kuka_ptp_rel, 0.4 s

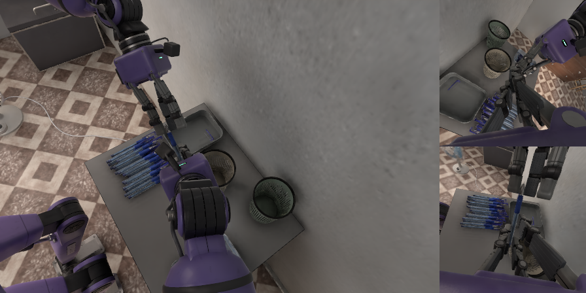R joints 51 72 -23 134 -104 56 -22, 483 -65 785, 22 64 -73, 97 -17 14, 9. L joints 89 79 -58 123 -69 44 11, 500 8 841, -3 -75 -66, -64 -49 58, 2. Torso joints 281. Camera 372 -296 1347, 33 34 -88, 82 -57 8

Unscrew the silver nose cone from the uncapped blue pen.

R: GRIP(0.0)
L: PTP_REL {A1 2.53, A2 1.56, A3 -4.96, A4 -0.65, A5 3.05, A6 -2.60, A7 43.52}
L: GRIP(0.0)
